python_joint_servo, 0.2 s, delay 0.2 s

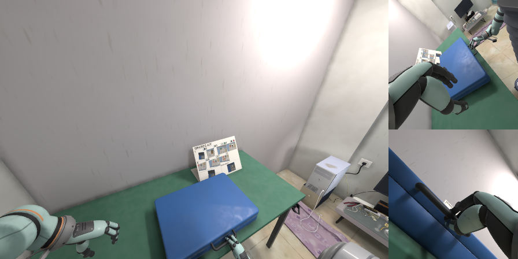R joints -16 2 21 55 -44 75 1, 291 -354 844, 89 -5 -46, 46 -2 89, 0, tips 14 36 103, 19 42 105, 3 39 103. L joints 62 63 -66 121 104 -59 3, 365 94 1148, 0 0 -100, -17 99 0, 40, tips 12 -13 104, 18 -66 105, 3 -66 105. Torso joints 447. Base. Head -29 26. Camera 74 -45 1611, 79 -43 -44, -48 -88 0
right.servo_j([-0.278, 0.026, 0.372, 0.956, -0.761, 1.311, 0.015])
right.gripper.move(0.000)
right.move_thumb(0.014, 0.036, 0.103)
right.move_index(0.019, 0.042, 0.105)
right.move_middle(0.003, 0.039, 0.103)
left.servo_j([1.090, 1.092, -1.144, 2.119, 1.823, -1.027, 0.059])
left.gripper.move(0.040)
left.move_thumb(0.012, -0.013, 0.104)
left.move_index(0.018, -0.066, 0.105)
left.move_middle(0.003, -0.066, 0.105)
torso.move(0.447)
base.move(0.000, 0.000, 0.000)
head.move(-0.501, 0.451)

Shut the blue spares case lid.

right.servo_j([-0.265, 0.035, 0.369, 0.917, -0.764, 1.343, -0.008])
right.move_thumb(0.017, 0.051, 0.097)
right.move_index(0.016, 0.028, 0.097)
right.move_middle(0.004, 0.036, 0.102)
left.servo_j([1.091, 1.090, -1.145, 2.118, 1.822, -1.028, 0.060])
left.move_middle(0.003, -0.066, 0.106)
